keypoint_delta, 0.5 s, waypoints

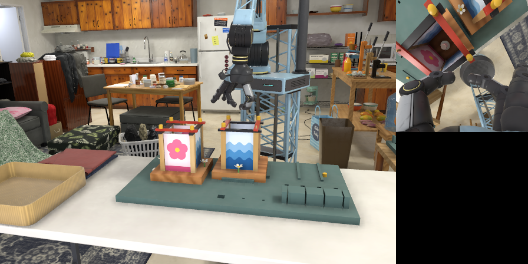R 151 276 1307, -4 100 6, -57 -7 82, 24, tips 0 -26 157, 30 121 160, 0 21 158, -30 123 158. Base. Camera 542, -1 27 96, 100 3 0

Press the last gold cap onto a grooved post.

R667521421510501506480501487t500499501i500504497m500504502r500502498 B500500500
